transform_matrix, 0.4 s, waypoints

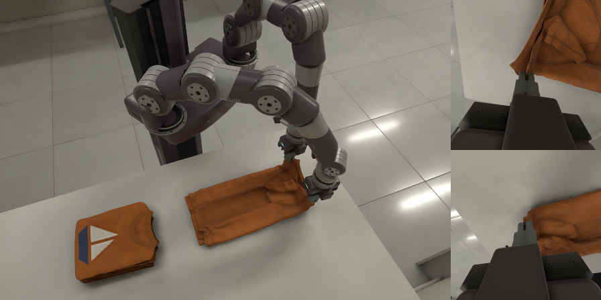R 524 -18 871, 0 1 -100, -59 -81 -1, 3. L 378 74 870, 0 0 -100, -43 -90 -1, 4. Base. Camera 554 -526 1732, -36 46 -82, 79 62 0
right matrix: 0.808 -0.589 0.000 0.524 -0.589 -0.808 0.007 -0.018 -0.004 -0.006 -1.000 0.871; gripper: 0.003
left matrix: 0.901 -0.433 0.004 0.378 -0.433 -0.901 0.004 0.074 0.002 -0.005 -1.000 0.870; gripper: 0.004
base: 0.000 0.000 0.000

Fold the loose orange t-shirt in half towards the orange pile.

right matrix: 0.818 -0.576 -0.001 0.508 -0.576 -0.818 0.004 -0.045 -0.003 -0.002 -1.000 0.908; gripper: 0.000
left matrix: 0.893 -0.450 0.004 0.362 -0.450 -0.893 0.003 0.047 0.002 -0.005 -1.000 0.906; gripper: 0.000
